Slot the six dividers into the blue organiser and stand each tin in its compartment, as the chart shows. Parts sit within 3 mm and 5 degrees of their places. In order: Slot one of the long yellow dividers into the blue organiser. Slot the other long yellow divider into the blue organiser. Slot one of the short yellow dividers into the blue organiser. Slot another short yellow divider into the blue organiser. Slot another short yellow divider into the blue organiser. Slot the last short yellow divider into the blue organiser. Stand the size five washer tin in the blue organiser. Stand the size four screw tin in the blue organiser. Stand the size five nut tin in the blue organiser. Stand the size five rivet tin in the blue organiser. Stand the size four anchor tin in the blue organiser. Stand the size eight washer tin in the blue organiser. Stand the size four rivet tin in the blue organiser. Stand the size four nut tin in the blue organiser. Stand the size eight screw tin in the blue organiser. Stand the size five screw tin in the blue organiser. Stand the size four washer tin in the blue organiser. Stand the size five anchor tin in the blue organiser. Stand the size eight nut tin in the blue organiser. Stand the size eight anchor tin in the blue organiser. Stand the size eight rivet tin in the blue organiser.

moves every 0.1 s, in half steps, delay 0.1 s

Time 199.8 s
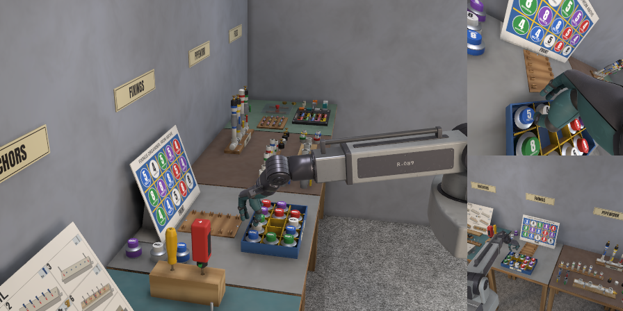C521 R508684590503600502435500576036t515522622i524573623m507573623r492531578l482532570e552630569

R436500479497430503500
R436500479497428503500
R436500479498428502500
R434500479498430502500
R434500479498430502500
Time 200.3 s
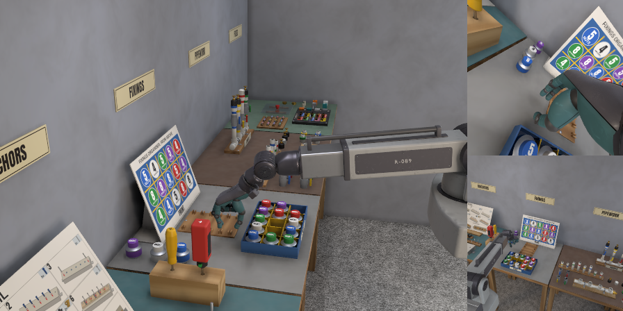C521 R491684583502600502402501520036t515522622i524573623m507573623r492531578l482532570e543630578

R436500479496430501500
R436500479496430501500
R434502478496430501500
R429504476498434500500
R425504475498442500500
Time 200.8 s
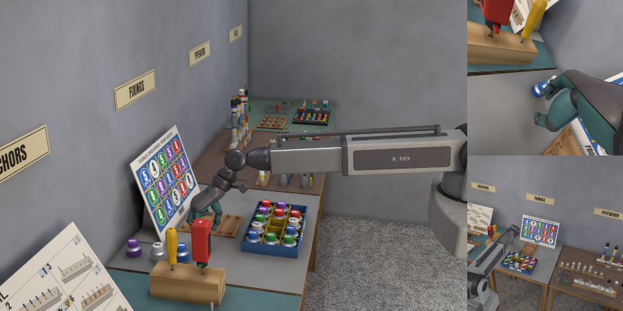C521 R474684576501600502410501456036t515522622i524573623m507573623r492531578l482532570e521631587

R429510476498458500500
R438516479498474500500
R463520488498488500500
R485520495498496500500
hold
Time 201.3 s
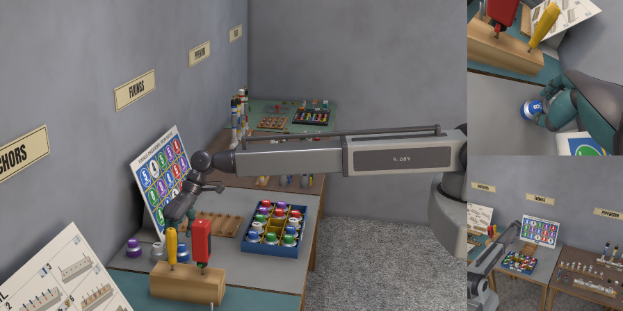C521 R457688570501600501430501428036t515522622i524573623m507573623r492531578l482532570e498634589

R498502502
hold
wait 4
R502498502
hold
hold
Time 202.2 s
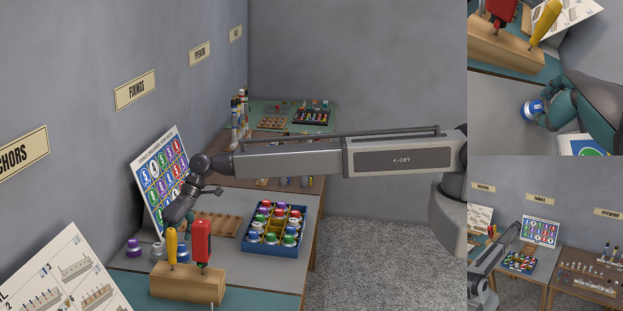C521 R457689569500600501430501428036t515522622i524573623m507573623r492531578l482532570e498635589

hold
R498508500
R498518500t500502500i500496500m500498500
R500524500t500505500i500493500m500495500
R500526500i500493500
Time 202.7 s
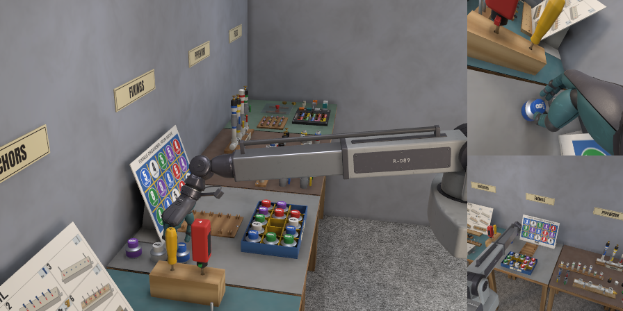C521 R457691569500600501430501428033t516523622i524571623m506572623r492531578l482532570e498637589

R500518502t499501500m500495500
R500510502t500502499i500497499m500499499
Rt500508498i499495499m500498499r500499497l501500498
Rt501512497i499494499m500497499r500499496l501499496
Ri499494499r500499496l502499496
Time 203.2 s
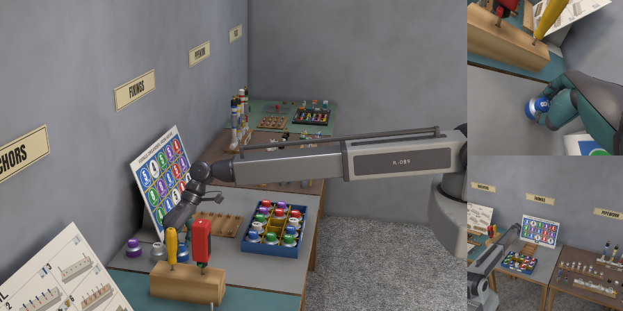C521 R457695569500600501430501428026t515526622i524566623m506568622r492531577l482532569e498640588

Rt501511497i499493499m500495499r500499496l502499496
R500498502t501511497i499492498r500499496l501499496
R500494502t501512497r500499496l501499496
R500480502r500499496l501499496
R498464500m499495498r500499496l501500497
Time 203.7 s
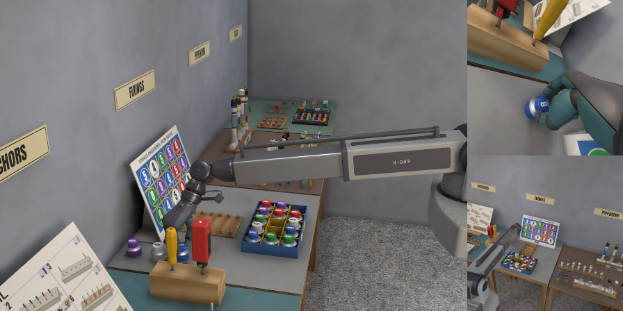C521 R457694569500600501430501428025t515526622i524565623m507567623r492529571l484530562e498640589

R500442500t502513496r500499496
R503428503t502514496i499492499m500494498r500499496l500501498
R514434509500506500500t502515495i498491498m500494498r500500496
R530452518500514500500l500501499
R551470526500534500500r500500497l500501499
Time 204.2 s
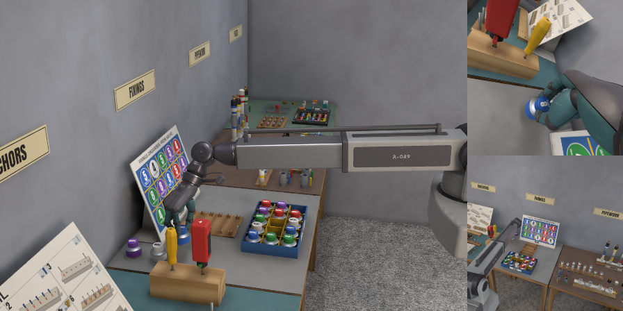C521 R459679570500600501428501431025t515527622i524565623m506567622r492528566l483531558e500627589

R564482533500556500500t502515496l500500499
R564492531500568500500
R555496529500572500500r499501498
R549498526500572500500
R548500524500572500500
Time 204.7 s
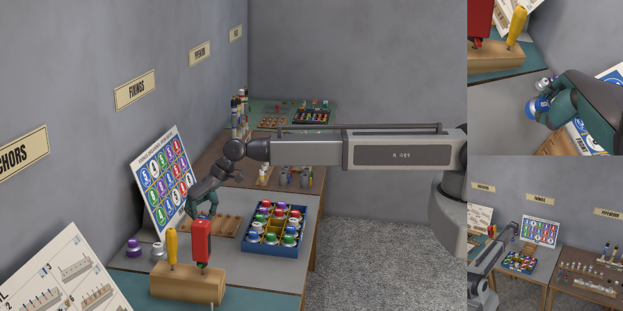C521 R474675578500600500402500479025t515527622i524565623m506567622r492528564l483531556e523623585

R548500524502574500500
R548500524502574500500
R546500525502574500500
R546500525502574498500
R549500526500574498500
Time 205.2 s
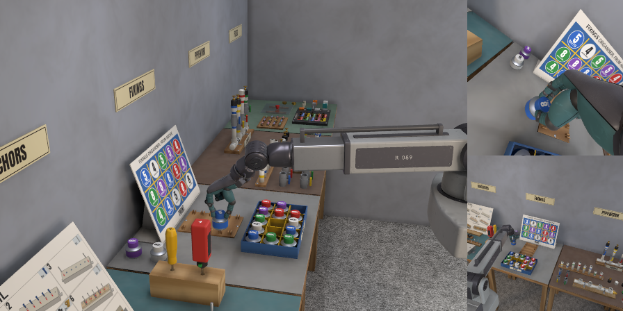C521 R487675585500600500411500546025t515527622i524565623m506567622r492529564l483531556e538623575

R548500524502574500500
R546500525502574498500
R546500525502574498500
R546500525502574498500
R549500526502576498500
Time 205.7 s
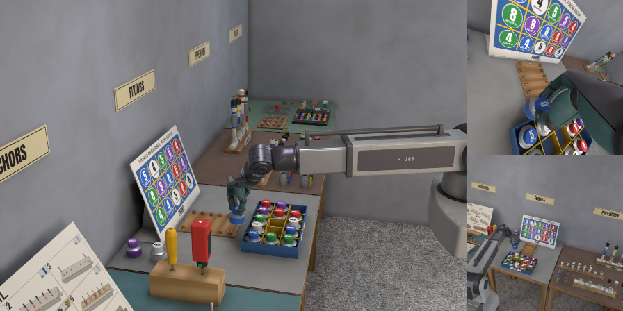C521 R501675592500600500460500592025t515527622i524565623m506567622r492529564l483531556e540623568

R549500526500576498500
R547502527500574498500
R547502527499574496500
R547500527499574496500
R549500526499574496500
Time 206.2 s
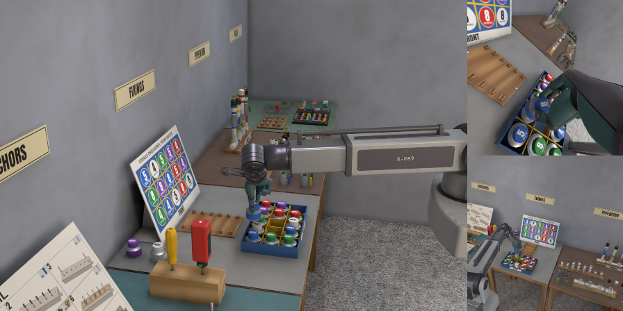C521 R514675599499600500529500596025t515527622i524565623m506567622r492529564l483531556e535623570

R551502528500574498500
R557504528500566498500
R560508530499556496500
R551520526499536496500
R537528521500518498500
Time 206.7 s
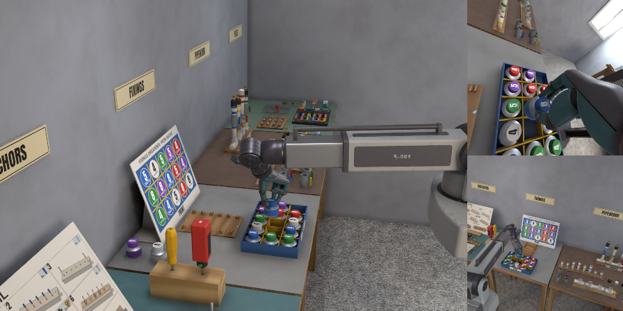C521 R529676607500600501577500564025t515527622i524565623m506567622r492529564l483531556e534624581

R521530512500508498500
R505528505
R498518502
hold
hold
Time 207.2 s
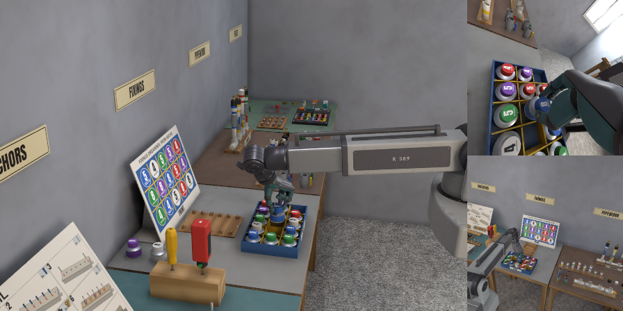C521 R532683609501600501580499560025t515527622i524565623m506567622r492529564l483531556e537630585

hold
R498506500
R496512501500502498500
R496516501
R498518502
R500522502
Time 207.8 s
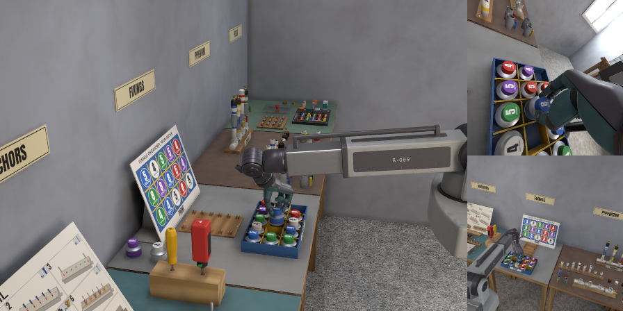C521 R532685609501600501581498559025t515527622i524565623m506567622r492529564l483531556e536632585

R500526502
R498528500
R498526500
R500520502
R500512502
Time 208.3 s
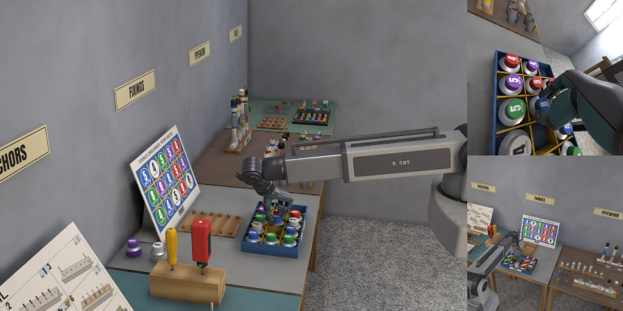C521 R532692608502600501581498559025t515527622i524565623m506567622r492529564l483531556e535638585

hold
hold
Rt502511497i499493499m500495499r500500499
Rt501504499i500498499m500498499
Rt500499500i500500499m500501500r499500500
Ri500501500r499500500
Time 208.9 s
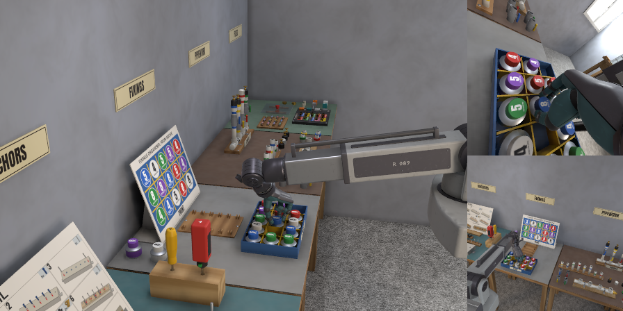C521 R532693609501600501581499559026t516526622i524566623m506568623r492529564l483531556e535639585

Rt500499500m500501500r500500499
R500498502i500501500m500501500r500500499
R500490502t500497500i500503500m500503500
R498482500t500499500i500501500m500501500
R498470500t500497500i500504500m500503500r500500501l500500502
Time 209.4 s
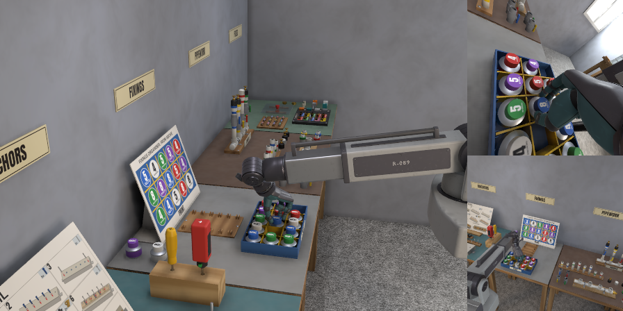C521 R532692609501600501581499559031t515523622i524569623m506570623r492529564l483531556e536638585

R500464502t500498500i500504500r500500505l500499505
R500468502t500499500r500502509l500500508
R500480502m500501500l500500508
R498492500500500502500r500501505l500502508
R498498500r500501503
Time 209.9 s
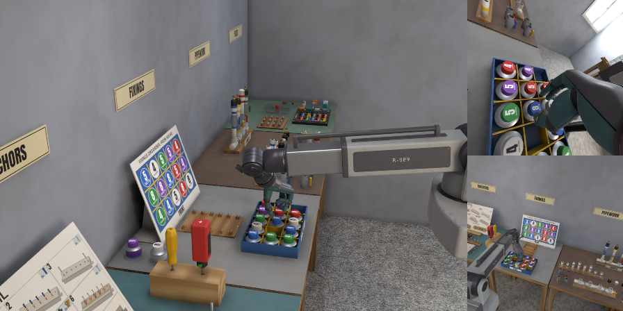C521 R532684609501600501581499559036t515522622i524573623m506573623r492530573l482530565e536632585

Rr499501503l500502504
Rr499501502
Rl500501502
B502507498
B505519495
B509533493
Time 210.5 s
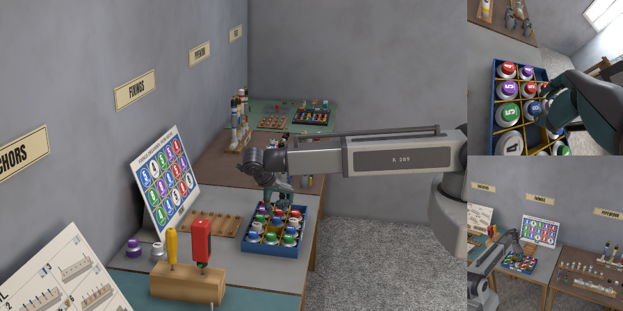C521 R532684608500600501581499559036t515522622i524573623m506573623r491532578l482532570e536631585

B512544490
B515552487
R498500500 B516556486
B516558486
B516556486
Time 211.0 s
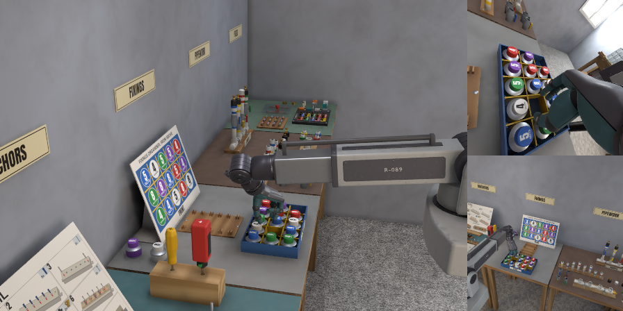C521 R522684592500600501583499555036t515522622i524573623m506573623r491532578l482532570e525631568

B514551488
B512543490
B509532492
B505519495
hold
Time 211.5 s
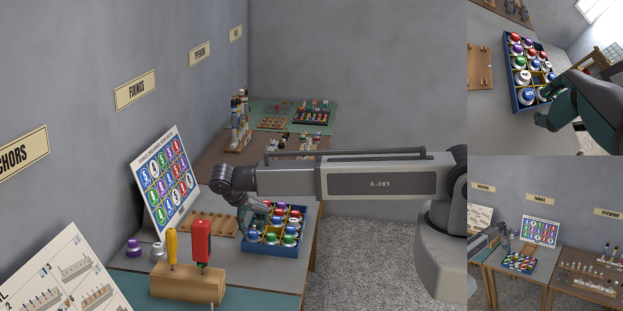C521 R510684575501600501585499552036t515522622i524573623m506573623r491532578l482532570e512631552

hold
hold
hold
R488498513500498500500
R480496529500492500500
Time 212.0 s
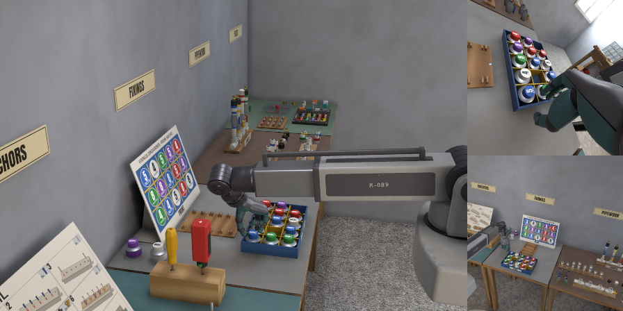C521 R510684575500600501586499552036t515522622i524573623m506573623r491532578l482532570e512631551

R465498548500476500500
R454500563500458500500
R448500560500444500500
R443500547500432500500
R438500528500428502500
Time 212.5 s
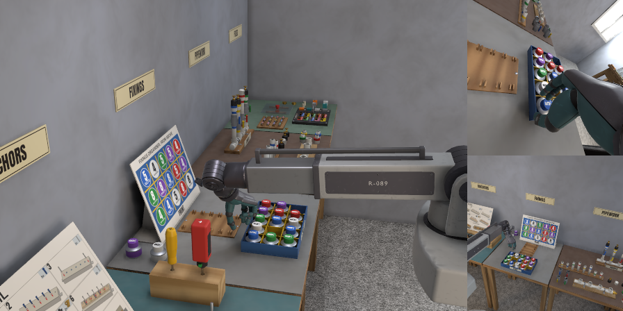C521 R501684585501600500572499569036t515522622i524573623m506573623r491532578l482532570e507631557

R435500514500428502500
R434500500502426502500
R432500490502426502500
R435500483500426502500
R436500479498426502500
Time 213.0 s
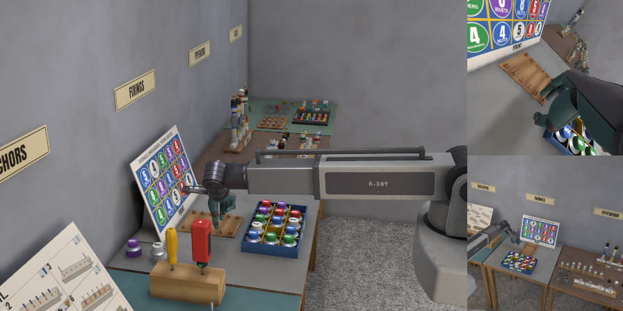C521 R482684589502600501507499600036t515522622i524573623m506573623r491532578l482532570e507631555

R438500477498428502500
R437500475500428502500
R439500474500426502500
R439500474498426502500
R437500475498428502500
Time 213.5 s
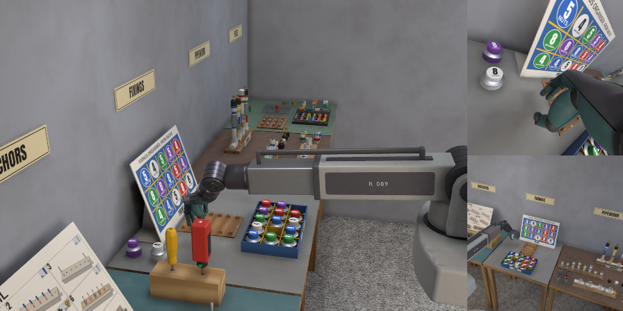C521 R466684582502600501443500582036t515522622i524573623m506573623r491532578l482533570e508631555

R437500475498428502500
R435502473498430502500
R431504474498436502500
R433508474498450502500
R442514476498468502500
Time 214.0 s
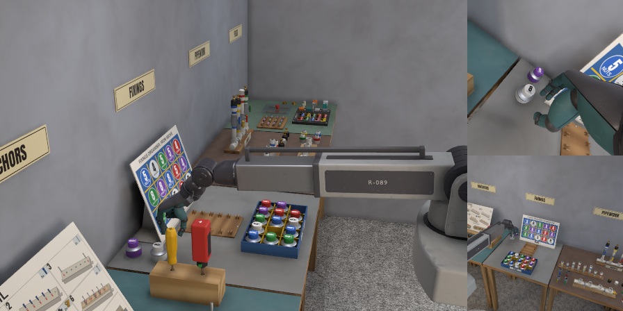C521 R448685574502600501405501531036t515522622i524573623m506573623r491532578l482533570e499631562

R462520484498484502500
R482520494
R493512497498498500500
hold
R500502502
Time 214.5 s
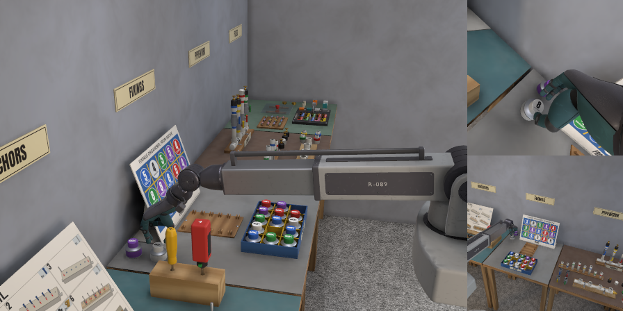C521 R439689570501600501401501516036t515522622i524573623m506573623r491532578l482533570e491635563

hold
hold
hold
R498508500
R496518501t500502500i500497500m500499500
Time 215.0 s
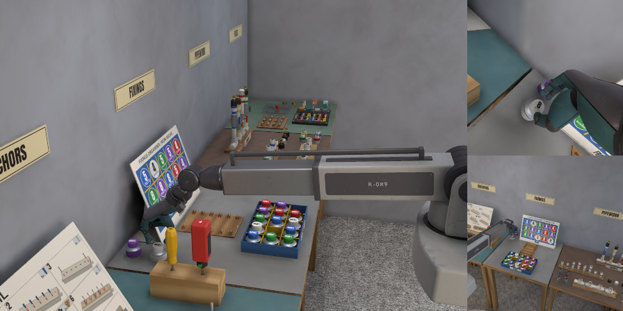C521 R439689570501600500401501516036t515522622i524573623m506573623r491532578l482533570e491635563

R498524500t500505500i500494500m500495500
R500524502i500494500
R500516502t500504500i500495500m500495500
R498508502t500499500i500498500m500498500
Rt500506498i499496499m500498499r500499499l501500500
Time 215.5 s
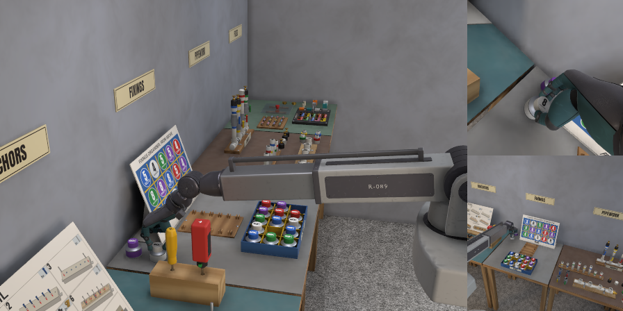C521 R439694570501600500401501516027t515525622i524568623m506568623r491532578l482533570e491640563

R500504502t501512496i499493498m500496498r500499496l501499497
Rt501516495i499492498m500495498l502499496
R500500500r500499496l502499496
R500498500i499492498m500495498r500499496l502500496
R500494502t502514496r500499496l501499496
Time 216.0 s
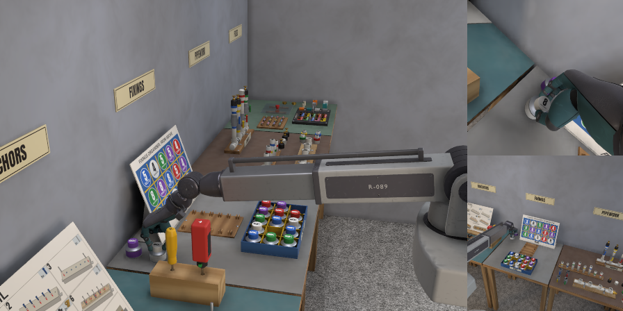C521 R439695570501600500401501516025t515527621i524567623m506567622r491530574l483531565e490640563

R500482502m500494498r500499496l501499496
R498466500r500499496l500499496
R498446500r500499496
R502432502r500499496l500500498
R512436508r500500496l501501498
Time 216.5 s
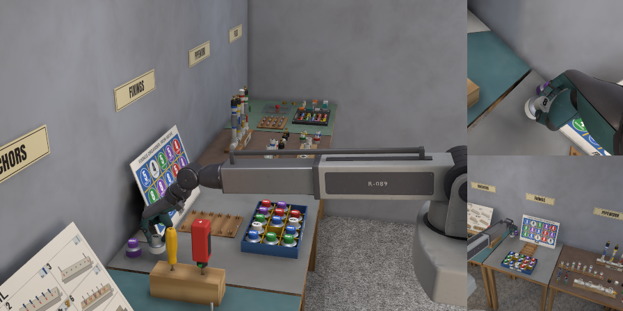C521 R439686570501600500401501516025t515527621i524567623m506567622r491529569l483530559e490634563

R526450515500502500500r500500496
R551466528
R576482541500500500500r500500497
R588490548
R591496550
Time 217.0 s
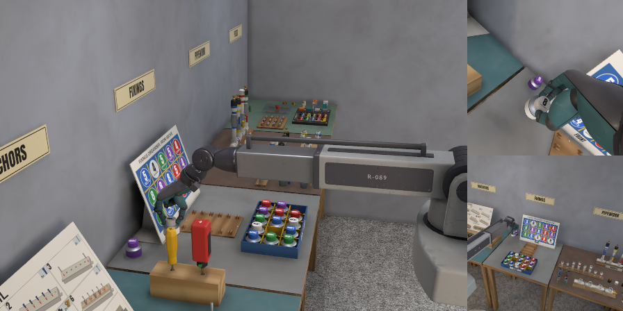C521 R452676577500600501401500516025t515527621i524567623m506567622r492529565l484531556e501624567

R590500548
R592500548
R592500548
R590500548500502498500
R591500550
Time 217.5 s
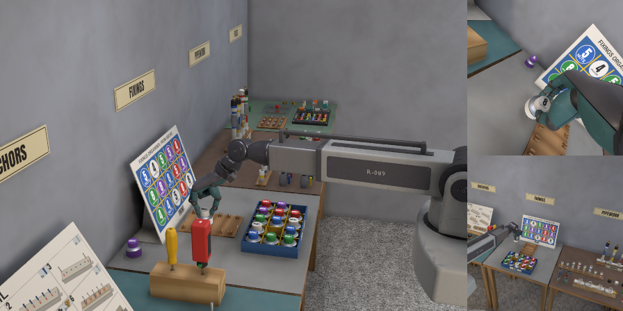C521 R477675591500600501401500516025t515527621i524567623m506567622r492529565l484531556e525623577

R591500550
R590502548t503514496i498491499r500500497l500500501
R590502548
R590500548
R590500548
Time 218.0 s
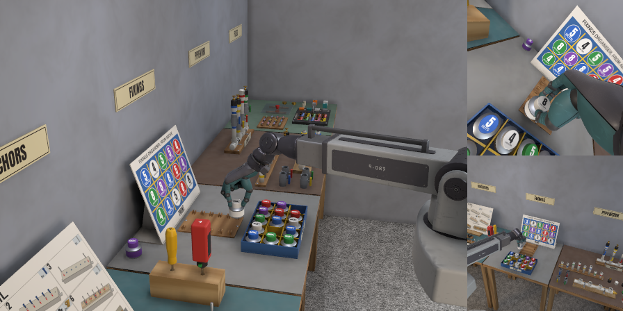C521 R502675604500600500401500517025t516527621i524567623m506567622r492528564l483531556e547623587

R590500548
R590500548502502498500
R590500548
R590502548
R590502548
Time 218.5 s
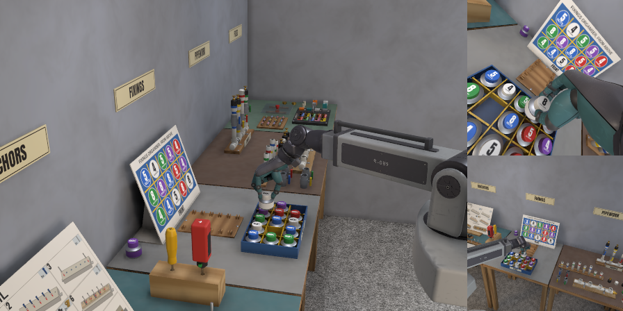C521 R526675617500600501402500518025t516527621i524567623m506567622r492528564l483531556e568623596

R588502548
R586504547
R579510542
R558522530
R533530519
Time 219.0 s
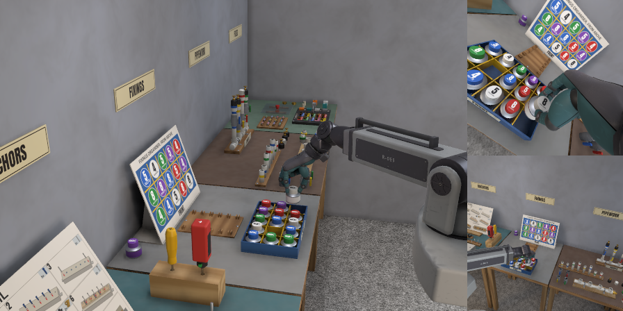C521 R549677630500600500402500518025t516527621i524567623m506567622r492528564l483531556e588624606

R514530509
R503526503500502500500t501514496m500495499
R498514500
hold
hold
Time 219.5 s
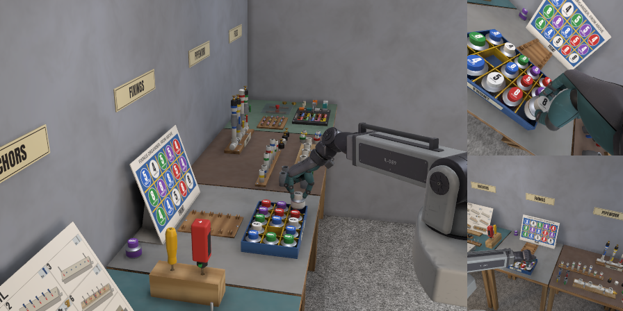C521 R553683631500600500402500519025t515527621i524567623m506567622r492528564l483531556e592629608

hold
hold
hold
R496502501
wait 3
R498506500498496502500
R498510500497496503500
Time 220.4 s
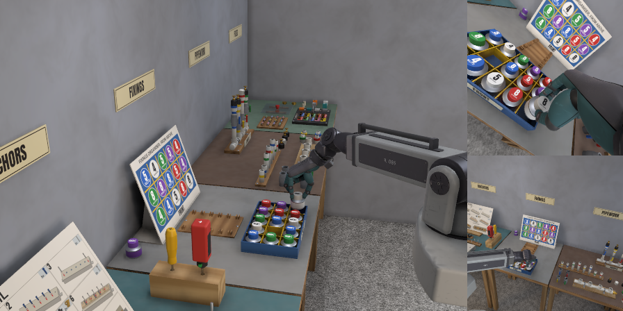C521 R552683631500600500402500519025t515527621i524567623m506567623r492528564l483531556e591629608

R498516500497498503500
R498518500
R498522500
R498528500
R498530500
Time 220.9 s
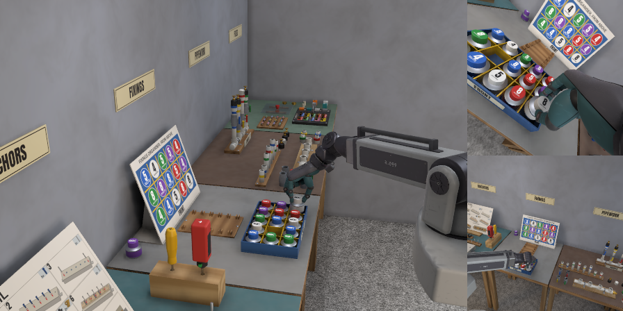C521 R552687631498600498401499517025t515527621i524567623m506567623r492528564l483531556e592633609

R500526500
R500520500
R498512500
hold
R498502500
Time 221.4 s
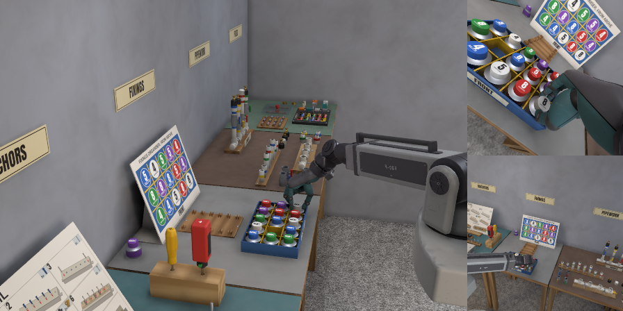C521 R552694631498600498401499517025t515527621i524567623m506567623r492528564l483531556e592638609

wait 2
Rt501510498i499493499m500496499r500500499
R498500500t500503499i500498499m500499499l500500501
Rt500499500i500501500m500501500r499500500l500500499
Rr499500500l501500500
Ri500501500m500501500r500500499l501500500
R498498500t500499500m500501500r501500500
R498486500t500497500i500503500m500503500
